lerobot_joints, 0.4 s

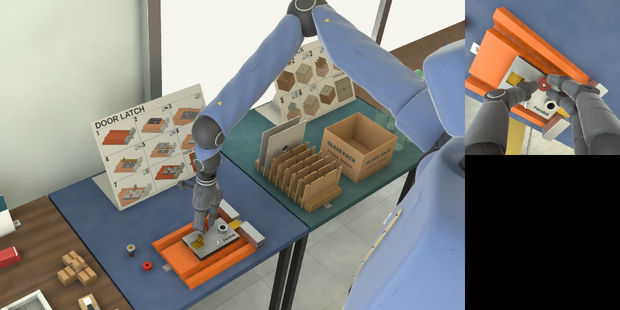R joints 104 25 -126 112 -58 1 -111, 671 -106 62, 0 -1 -100, 23 -97 1, 14, tips 0 -19 177, 15 17 178, -15 18 178. Torso joints 793. Base. Camera 73 861 1283, 37 -68 -64, -85 -52 7
{"j1.pos": 103.9, "j2.pos": 25.5, "j3.pos": -126.4, "j4.pos": 112.2, "j5.pos": -58.3, "j6.pos": 0.5, "j7.pos": -110.6, "grip.pos": 9, "thumb_x.pos": 0.0, "thumb_y.pos": -18.8, "thumb_z.pos": 176.7, "index_x.pos": 15.2, "index_y.pos": 17.1, "index_z.pos": 178.2, "middle_x.pos": -15.2, "middle_y.pos": 18.0, "middle_z.pos": 178.4, "t1.pos": 792.9, "forward.pos": 0.0, "left.pos": 0.0, "turn_left.pos": 0.0}

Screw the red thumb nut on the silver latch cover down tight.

{"j1.pos": 100.5, "j2.pos": 27.4, "j3.pos": -121.5, "j4.pos": 111.5, "j5.pos": -62.7, "j6.pos": -0.7, "j7.pos": -65.4, "grip.pos": 8, "thumb_x.pos": 0.0, "thumb_y.pos": -17.9, "thumb_z.pos": 176.0, "index_x.pos": 15.2, "index_y.pos": 16.9, "index_z.pos": 178.2, "middle_x.pos": -15.2, "middle_y.pos": 15.5, "middle_z.pos": 177.5, "t1.pos": 791.7, "forward.pos": 0.0, "left.pos": 0.0, "turn_left.pos": 0.0}
